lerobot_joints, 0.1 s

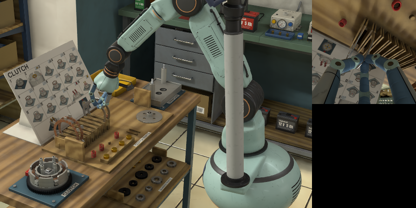R joints -4 20 111 -6 20 -81, 538 30 134, 38 0 -93, 0 100 0, 3, tips 0 -9 148, 9 6 147, -7 6 147. Torso joints 293. Base. Camera -476 1502 1049, 41 -79 -46, -88 -47 3
{"j1.pos": -3.9, "j2.pos": 20.3, "j3.pos": 110.9, "j4.pos": -5.9, "j5.pos": 20.0, "j6.pos": -81.2, "grip.pos": 2, "thumb_x.pos": 0.0, "thumb_y.pos": -9.4, "thumb_z.pos": 147.8, "index_x.pos": 8.6, "index_y.pos": 5.8, "index_z.pos": 146.8, "middle_x.pos": -7.3, "middle_y.pos": 5.6, "middle_z.pos": 147.3, "t1.pos": 293.4, "forward.pos": 0.0, "left.pos": 0.0, "turn_left.pos": 0.0}

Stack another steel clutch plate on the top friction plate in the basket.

{"j1.pos": -3.9, "j2.pos": 20.3, "j3.pos": 110.9, "j4.pos": -5.9, "j5.pos": 20.0, "j6.pos": -81.2, "grip.pos": 0, "thumb_x.pos": 0.0, "thumb_y.pos": 2.2, "thumb_z.pos": 141.8, "index_x.pos": -3.0, "index_y.pos": -2.5, "index_z.pos": 139.5, "middle_x.pos": 3.0, "middle_y.pos": -2.6, "middle_z.pos": 140.1, "t1.pos": 293.4, "forward.pos": -0.1, "left.pos": 0.0, "turn_left.pos": 0.0}
